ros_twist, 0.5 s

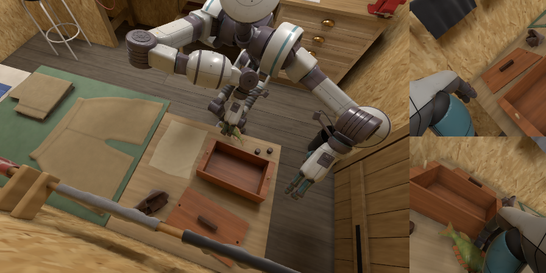R 488 185 880, 0 0 -100, 100 8 0, 46, tips 21 21 153, 30 88 155, 5 86 154. L 594 518 1016, 0 0 -100, -100 0 0, 119, tips 21 13 152, 30 -130 154, 6 -130 154. Camera 974 356 1690, -40 -27 -88, -59 81 2

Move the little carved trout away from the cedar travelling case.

right_twist: {linear: {x: 0.039, y: -0.123, z: 0.023}, angular: {x: 0.00, y: 0.01, z: 0.23}}
right_gripper: {position: 0.032}
right_thumb: {thumb_x: 0.000, thumb_y: 0.000, thumb_z: 0.000}
right_index: {index_x: 0.000, index_y: 0.000, index_z: 0.000}
right_middle: {middle_x: 0.000, middle_y: 0.000, middle_z: 0.000}
left_twist: {linear: {x: 0.000, y: 0.000, z: 0.000}, angular: {x: 0.00, y: 0.00, z: 0.00}}
left_gripper: {position: 0.119}
left_thumb: {thumb_x: 0.000, thumb_y: 0.000, thumb_z: 0.000}
left_index: {index_x: 0.000, index_y: 0.000, index_z: 0.000}
left_middle: {middle_x: 0.000, middle_y: 0.000, middle_z: 0.000}
